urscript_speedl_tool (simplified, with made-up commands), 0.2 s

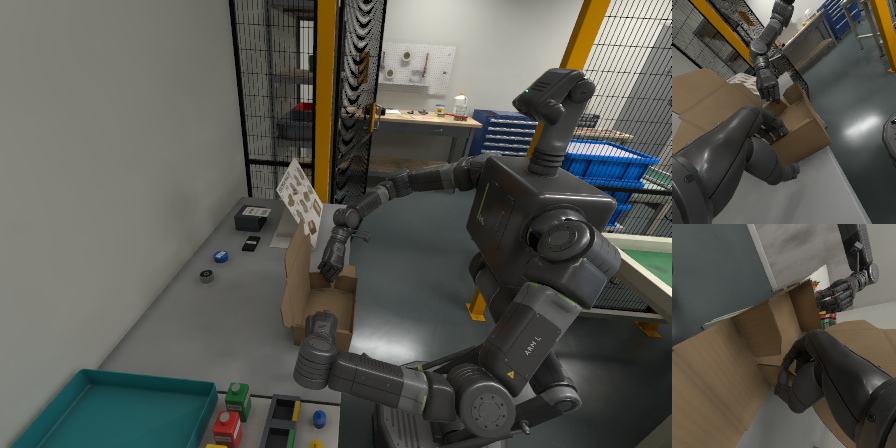R -4 673 798, -47 88 -6, 12 0 -99, 0, tips 18 36 106, 19 50 108, 7 45 63, -10 43 56, -22 42 51. L 12 645 528, 1 92 38, -9 38 -92, 51, tips 15 -14 124, 21 -80 125, 4 -81 125, -12 -80 122, -28 -82 109. Base. Camera 1523, 3 49 87, 100 -5 0

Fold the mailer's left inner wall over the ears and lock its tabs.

right: speedl(in_tool([-0.001, 0.000, -0.003, 0.00, 0.00, 0.00]), a=5)
right: rq_move(254)
right: set_thumb([-0.005, -0.031, 0.018])
right: set_index([-0.004, 0.028, 0.023])
right: set_middle([0.000, 0.000, 0.000])
right: set_ring([0.000, 0.000, 0.000])
right: set_little([0.000, 0.000, 0.000])
left: speedl(in_tool([0.000, 0.000, 0.000, 0.00, 0.00, 0.00]), a=5)
left: rq_move(109)
left: set_thumb([0.000, 0.030, 0.000])
left: set_index([0.000, -0.028, 0.000])
left: set_middle([0.000, -0.033, 0.003])
left: set_ring([0.000, -0.029, 0.000])
left: set_little([0.000, -0.027, 0.000])
set_base([0.000, 0.000, 0.00])
